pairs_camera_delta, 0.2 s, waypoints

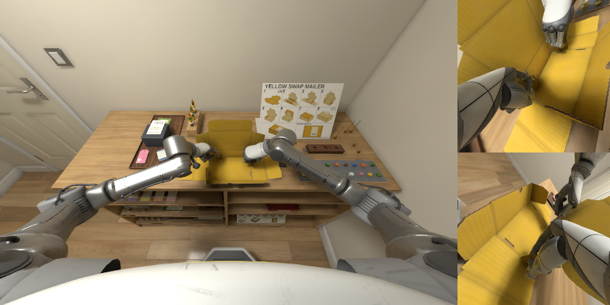R 107 48 773, -1 38 93, -100 2 -2, 0, tips 17 34 121, 21 48 120, 7 48 68, -11 47 60. L -107 50 746, 0 62 78, -61 62 -49, 0, tips 27 -86 102, 33 -116 132, 5 -44 71, -11 -40 63. Base. Head 0 52. Camera 667, 0 -61 -79

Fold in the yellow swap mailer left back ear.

R: position x=+1 y=+4 z=+4 rotation rx=-0.2 ry=+0.0 rz=+0.0 thumb thumb_x=+1 thumb_y=+18 thumb_z=-5 index index_x=+3 index_y=-14 index_z=-10 middle middle_x=+0 middle_y=+0 middle_z=+0 ring ring_x=+0 ring_y=-1 ring_z=+0 | L: position x=-7 y=-6 z=-21 rotation rx=+0.4 ry=+1.5 rz=+2.0 thumb thumb_x=+0 thumb_y=+0 thumb_z=+1 index index_x=-1 index_y=-4 index_z=-1 middle middle_x=+0 middle_y=+0 middle_z=+0 ring ring_x=+0 ring_y=+0 ring_z=+0 | base forward=+0 left=+0 turn_left=+0.0
